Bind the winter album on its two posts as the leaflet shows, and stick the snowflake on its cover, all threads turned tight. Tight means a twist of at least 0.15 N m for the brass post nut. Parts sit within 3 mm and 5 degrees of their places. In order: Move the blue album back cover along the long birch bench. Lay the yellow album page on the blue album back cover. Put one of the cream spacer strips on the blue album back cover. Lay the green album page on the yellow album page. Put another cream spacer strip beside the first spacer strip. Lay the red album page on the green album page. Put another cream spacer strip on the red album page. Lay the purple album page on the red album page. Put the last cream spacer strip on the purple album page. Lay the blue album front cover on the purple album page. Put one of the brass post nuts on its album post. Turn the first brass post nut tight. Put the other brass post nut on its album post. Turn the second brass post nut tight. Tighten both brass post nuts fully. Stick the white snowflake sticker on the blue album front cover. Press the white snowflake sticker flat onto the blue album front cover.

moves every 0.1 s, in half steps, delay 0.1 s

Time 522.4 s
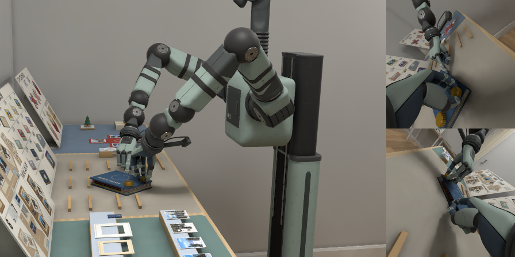C511 R447614646498598482488482402000t528566579i524593602m505534554r492531549e464527732 L463608612497600504560505420015t512476604i522447606m504449605r492464547e526510586

Ri500502499 L501498502500518500500
L501498502500520500500
hold
Ri500502498 Lt504472487i497518493m499513494
Ri500499500 Lt506485493i498513495m499507497
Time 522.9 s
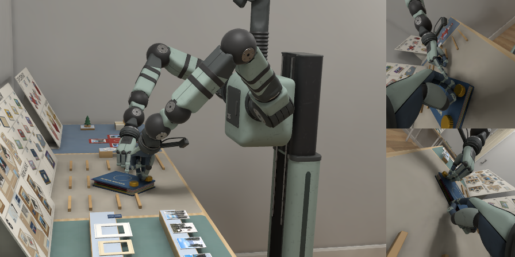C511 R447614646498598482488482402000t528566579i524594602m505534554r492531549e464526732 L463608612498600505551505414000t511459598i518457602m506454602r492464547e524510586

Lt503497500i500504500m499505499
R505498502 L503492501t501512506i502492503m500496503r500502507
R511500504 L503482501t501508505i501495502m500497502r500503509
R518498500 L503476501497500499500t502500501i500500499m500501499r500501505
R520498495 L504476503492500497500t501507502i501498500m500498500r500500503
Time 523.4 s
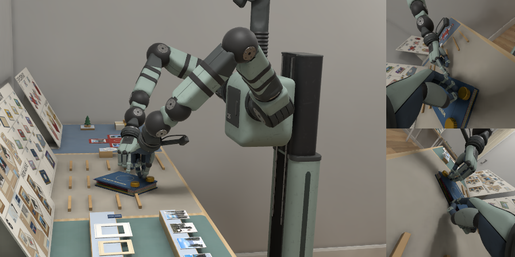C511 R448614646498598482488482402000t528566579i524593602m505534554r492531549e464526732 L463605612498600504551505414001t512465603i519452605m505452604r492466554e525509587

R520498491 L511480504490500498500t501509502i501495501m500495501
R520500491 L524490504495500498500t500513502i501491502m500491502
R517500490 L525496501499480498500t500512501i500490501m500490501
R512498488 L514498502502442499500t500510500i500491500m500491500
R506498490 L505500502500414500500t500506500
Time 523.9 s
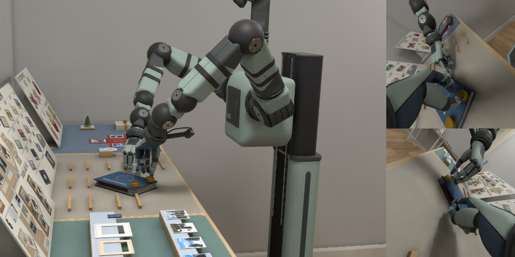C511 R452614643498598482488482402000t528566579i524593602m505534554r492531549e465525729 L467603612500600500566500425025t513480605i520442606m505442605r492466555e531504589

L502498504500404500500
L502502504500424500500
Ri501500500 L499508503501462502500
L500510500500490500500
hold
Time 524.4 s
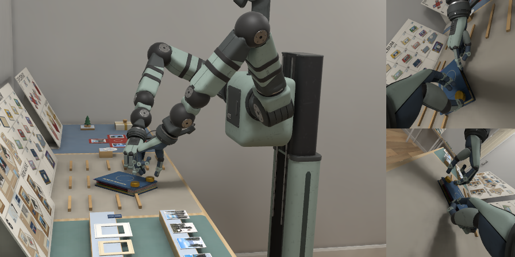C511 R453614642498598482488482402000t528566579i524592602m505534554r492531549e465526728 L467604612500600500595500468031t513482605i520439605m505439605r492466555e532500593

hold
L502498504
hold
R501498502
hold
R501498502
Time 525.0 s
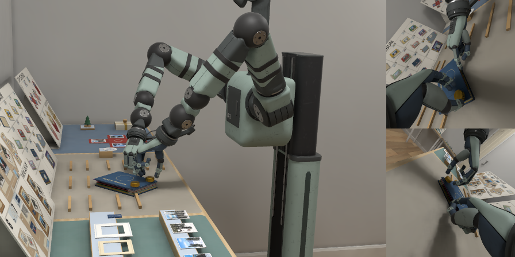C511 R453614642498598482488482402000t528566579i525592602m505534554r492531549e465526728 L467604612500600500595500468031t513482605i520439605m505439605r492466555e532500593

hold
hold
L504504500502500508500
L505508497503500512500
R501498502 L504512498
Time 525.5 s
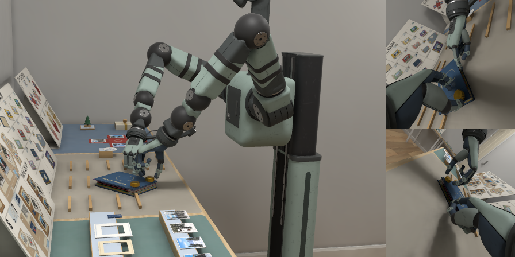C511 R452614642498598482488482402000t528566579i525592602m505534554r492531549e465526728 L467605612495600501595505468031t513482605i520439605m505439605r492466555e533502590

L503512501502500504500
L501508502
L501506502
hold
hold
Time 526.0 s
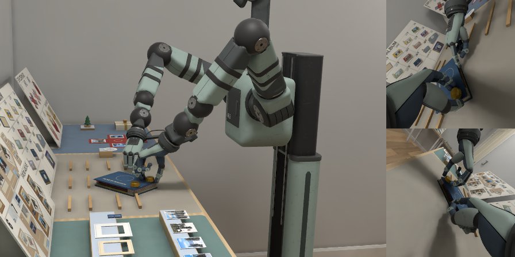C511 R452614642498598482488482402000t528566579i525592602m505534554r492531549e465526729 L467608612494600502594506468031t513482605i520439605m505439605r492466555e532504588

hold
Lt500498500i500501500
Lt500494500i500505500m500504500
Lt500493500i500508500m500507500
Lt500494500i500506500m500510500
Lt500500499i500506500m500505500
Lt500498500i500502500m501500500
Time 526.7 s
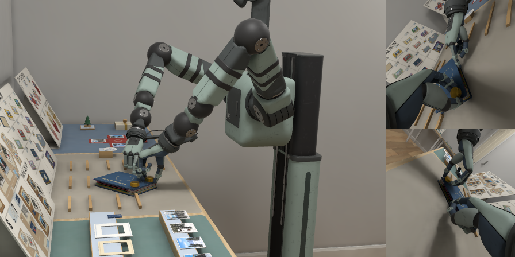C511 R452614642498598482488482402000t528566579i525592602m505534554r492531549e465526728 L467608612494600502594506468020t513478605i520445606m505446606r492466555e532504588

Lt500492498i499503499m500501499
Lt501487497i499504498m500503498r500500498
Lt501487496i499505498m500504498
L502498504t502488497i499506498m500505498r500500498
Li499507498r500500498
Lr500500498
Lr500500498
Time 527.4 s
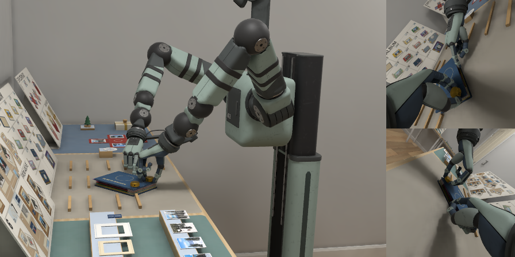C511 R452614642498598482488482402000t528566579i525592602m505534554r492531549e465526728 L467608612494600502594506468018t513477604i520445605m505446605r492466552e532504588

hold
Lr500500498
Lr500500498
Lt502481494i498511497m499508497
Lt503474490i498514495m499511495r500499498
hold
Li497514495
Ri499501500 Li497515495r499499499
hold
Lt504474490m500510496
Ri500501499 Lt506465482i496521491m500515493
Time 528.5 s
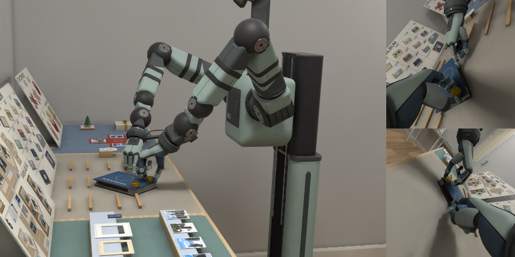C511 R452614642498598482488482402000t528566579i524592603m505534554r492531549e465526728 L467608612494600502594506468012t512473604i521446605m504450604r491464547e532504588

Ri500502499 Li496522491
Lt506466482i495523490m500514493
Ri500502499 Lt505468483i494519493
Lt505472486i490518493m499509495
Lt497516508i497496502m500492505r501500501
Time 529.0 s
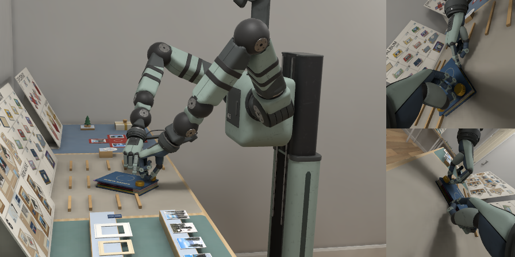C511 R452614642498598482488482402000t528566579i524593602m505534554r492531549e465526729 L467607612494600502594506468000t516449594i521459602m505460599r491464547e532504588

Ri500499500 Lt498522511i501490504m501489507r501501506
Lt499523510m501489506
Lt499521508
Lr500501504
Lt499520508i500496501m501492503
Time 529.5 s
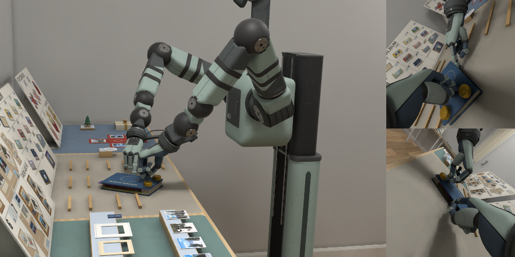C511 R452614642498598482488482402000t528566579i524592602m505534554r492531549e465526728 L467608612494600502594506468000t514451596i520455604m505458602r492465553e532504588

R503488505 L501488502
R503474507 L501478502t498520508i501495502
R497464504500496500500 L502474504497500495500t498520507
R492464497502492499500 L504474505497500488500t498521507i501494502m500492504
R480474490503486501500 L517484516495500489500t498524507i501492502m500488504
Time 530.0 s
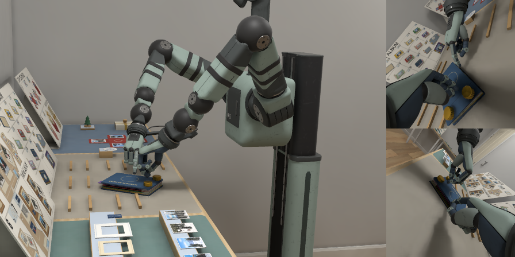C511 R452609642498598482490482402000t528566579i524592602m505534554r492531549e466522730 L467604612497600501595504468000t514454598i521452605m505456602r492466556e534500592

R474488483504480500500 L530494530497496495500t498519503i500491501m500489502
R474496482504478500500 L528500526499466498500t499514501i499490500m500489500
R476498483504480500500 L512498512500430500500
R476498487503480501500 L504498505500414500500t500505501
R477498489503482501500 L500498504501414502500t501502501i499499499
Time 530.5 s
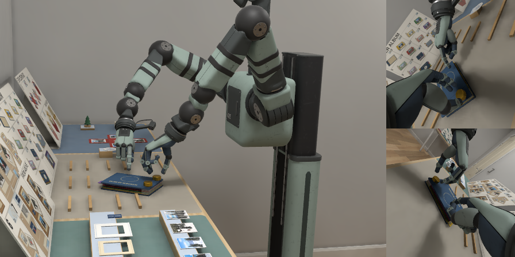C511 R446606638501599486507486401000t528566579i524592602m505534554r492531549e466526724 L472603616500600499600500500029t511482604i520440606m505440605r492466556e529492608

R476496487503482501500 L500500504501416502500
R479496484503482501500 L502500504502414499500
R479496484503482501500 L503500501502412499500e463512626
R480500485503484501500 L503498501501406502500e466520567
R480504485503484501500 L502498499501398502500e459526517
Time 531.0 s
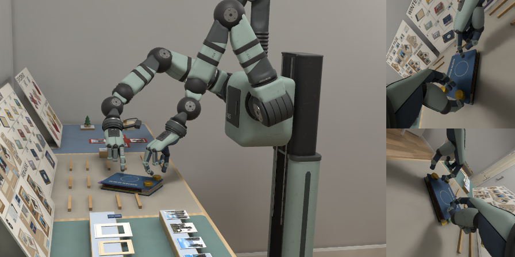C511 R439606634503599489523489403000t528566579i524592602m505534554r492531549e465532717 L472603616501600500572500570031t512483605i520439605m505439605r492466556e518492640

R489512490503488501500 L500498500501394502500e455530504
R496518495 L500500500500396500500
R501512502 L504504503500430500500
R502504504 L504510503500470500500
L503508501
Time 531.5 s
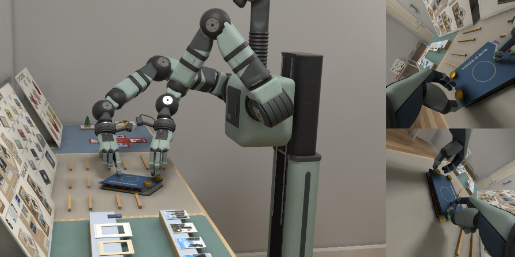C511 R437609633503600491530490405000t528566579i524592602m505534554r492531549e465536714 L471603616500600500502500600031t512483605i520439605m505439605r492466556e510498641

L502504499
hold
hold
hold
R503502501 L503498501
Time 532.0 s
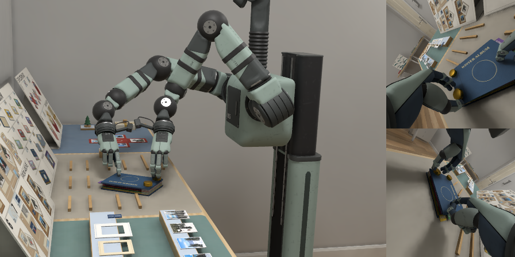C511 R437609633503600490529490405000t528566579i524592602m505534554r492531549e465536714 L471604616500600500501500600031t512483605i520439605m505439605r492466556e509498642

R503506501
R503510501
R503512501i500499501
R503512501
R503512501
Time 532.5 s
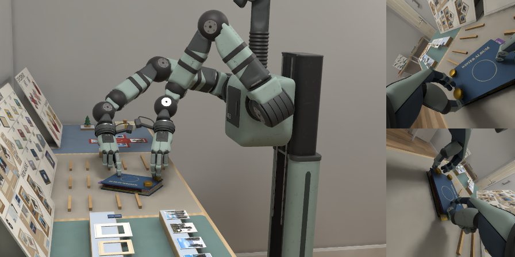C511 R437610633503599489529489405000t528566579i525594601m505534554r492531549e465538714 L472604616500600500502500600031t512483605i520439605m505439605r492466556e509498642

hold
hold
Ri499496502 L502504495
L502510490498500501500
R504512498 L501512493
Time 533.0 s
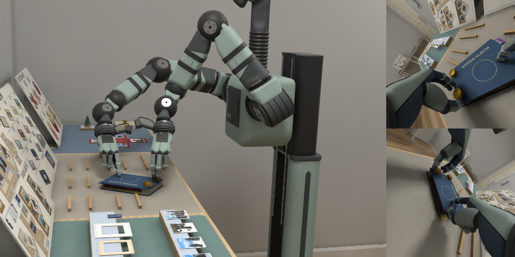C511 R436610633503599489529488405000t528566579i525594601m505534554r492531549e464538714 L472605616500600499502501600031t512483605i520439605m505439605r492466556e508499641

L501512497
L502510499
Ri498496501 L501506497
L501502497
Ri498495502
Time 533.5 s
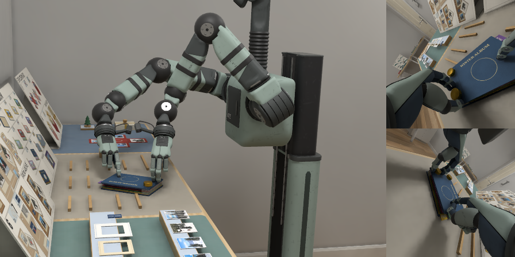C511 R436611632503599488530488405000t528566579i525594601m505534554r492531549e464538714 L472607615500600499502501600031t512483605i520439605m505439605r492466556e507500641

R504512500i498494502
hold
Ri498493502
Ri498493503
L501502497
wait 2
Ri498493503 Lt501499500
Ri498492503
Li501499500
Ri498493502 Lm501499500
L499500498t501498499
Li500503500m500503500
Ri498492502 Lt500499500i500507500m500507500
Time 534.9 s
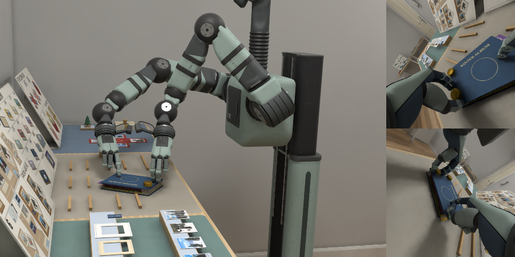C511 R437610632503599488530487405000t528566579i524593602m505534554r492531549e464539714 L472607615500600499502501600032t513484604i520439605m506439605r492466556e506500641

Ri499495501 L502498499i500510500m500510500
Ri501499501 Lt500497500i499500500m499500500
Ri501500500 Lt500490499i499501499m500501499r500500498
Ri501500500 L500500500t501488498i499502499m500503498
Lt500499500i500504500m500505500r499500500
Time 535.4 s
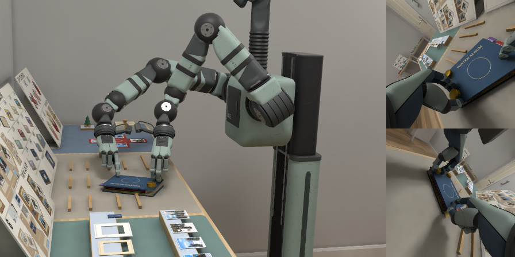C511 R436611632503599488529488405000t528566579i524594601m505534554r492531549e464538714 L472607615500600499502501600020t513477604i520445605m505444605r492466555e507500641

Ri501498501 Lt500500501m500504501r500500501
R506512499 Lt499498501i500503501m500504501
Lm500504500
Li500501500m500502499
R505510502 Lt499493498i499504499m500505498
